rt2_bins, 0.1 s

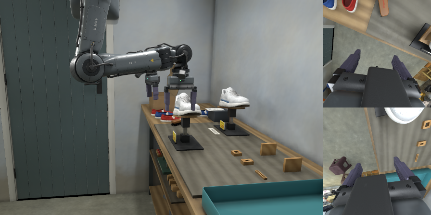R 319 -207 241, 0 -7 -100, 100 1 0, 94. L 282 312 200, 7 1 -100, 22 -98 0, 94. Base. Camera 65 -1234 463, 17 96 -21, 99 -17 2

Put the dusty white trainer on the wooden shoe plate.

0 128 128 128 128 128 128 0 128 128 128 128 128 128 0 128 128 128
